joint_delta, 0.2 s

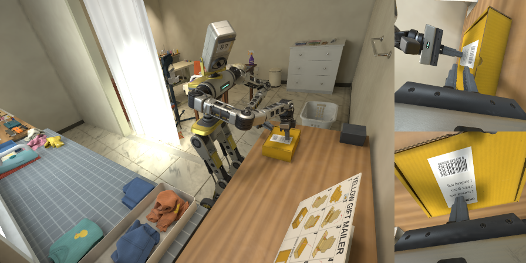R joints 76 6 -89 75 70 -84 69, 489 26 94, 13 0 -99, -2 100 0, 0. L joints 47 48 -109 130 131 70 16, 377 73 112, 90 -39 -20, -21 1 -98, 15. Torso joints 419. Base. Camera 677 -975 773, -56 64 -52, 80 58 -15

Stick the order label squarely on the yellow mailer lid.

R497524496584492484558501 L558654487532451336579501 B500500500
